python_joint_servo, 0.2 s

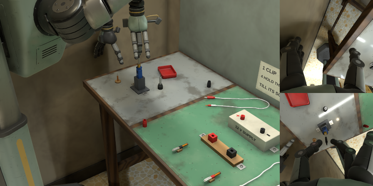R joints 117 29 -119 114 -71 18 -55, 468 -153 975, -5 -5 -100, -70 -71 7, 22, tips 0 -21 145, 23 101 130, 0 19 147, -23 103 129. L joints 25 -1 -22 89 20 -114 92, 566 109 823, 0 0 -100, 0 -100 0, 126, tips 0 76 145, 23 -74 147, 0 -74 147, -23 -74 147. Torso joints 732. Camera -519 -926 1571, 66 52 -54, 60 -80 -3
right.servo_j([2.049, 0.510, -2.072, 1.985, -1.231, 0.313, -0.958])
right.gripper.move(0.022)
right.move_thumb(0.000, -0.021, 0.145)
right.move_index(0.023, 0.101, 0.130)
right.move_middle(0.000, 0.019, 0.147)
right.move_ring(-0.023, 0.103, 0.129)
left.servo_j([0.439, -0.018, -0.387, 1.558, 0.355, -1.996, 1.605])
left.gripper.move(0.126)
left.move_thumb(0.000, 0.076, 0.145)
left.move_index(0.023, -0.074, 0.147)
left.move_middle(0.000, -0.074, 0.147)
left.move_ring(-0.023, -0.074, 0.147)
torso.move(0.732)

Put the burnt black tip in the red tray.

right.servo_j([2.031, 0.509, -2.075, 1.987, -1.222, 0.296, -0.954])
right.move_thumb(0.000, -0.020, 0.145)
right.move_index(0.023, 0.103, 0.129)
left.servo_j([0.438, -0.018, -0.387, 1.560, 0.355, -1.997, 1.605])
